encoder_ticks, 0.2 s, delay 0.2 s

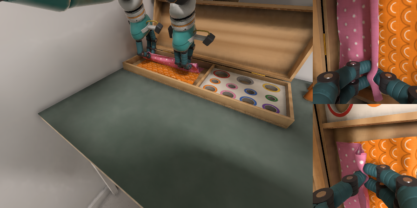R joints 99 9 -106 41 82 -61 -94, 653 -12 53, 41 -19 -89, -81 36 -45, 0, tips 0 -7 147, 12 6 148, -12 6 149. L joints 76 14 -14 29 33 -64 -12, 727 136 52, 40 -17 -90, -82 37 -43, 0, tips 0 16 144, 12 3 145, -12 2 145. Torso joints 468. Base. Head 10 42. Camera 190 15 264, 73 13 -67, 18 -98 0
3179,2152,843,2512,2982,1357,978,0,0,-7,147,12,6,148,-12,6,149,2911,2211,1885,2383,2420,1320,1916,0,0,16,144,12,3,145,-12,2,145,468,0,0,2048,2163,2525

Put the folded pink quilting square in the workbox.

3170,2161,865,2538,3001,1348,975,0,0,6,141,12,-3,144,-12,-5,144,2872,2222,1873,2451,2410,1256,1940,0,0,10,143,12,7,143,-12,5,143,468,0,0,2048,2163,2526
